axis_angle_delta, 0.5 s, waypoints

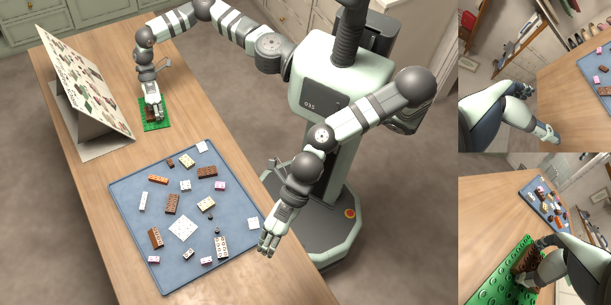R 277 -538 29, 1 -1 -100, 65 76 0, 58, tips 13 7 105, 20 77 107, 6 76 105, -8 37 47. L 570 93 272, 0 0 -100, -100 0 0, 81, tips 13 10 103, 18 -89 104, 3 -89 105, -11 -90 102. Base. Camera 1022 268 1280, -48 -32 -82, -56 83 0

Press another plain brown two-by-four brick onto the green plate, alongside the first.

right position: -0.3 -0.4 -1.4; rotation: -0.18 0.98 -0.05 0.4; gripper: 4.3; thumb: 0.2 3.3 -0.6; index: -0.1 -1.1 0.1; middle: -0.1 -2.1 -0.3; ring: 0.0 0.0 0.0
left position: 0.0 0.0 0.0; rotation: 0.94 0.34 -0.04 0.1
base: 0.0 0.0 0.0
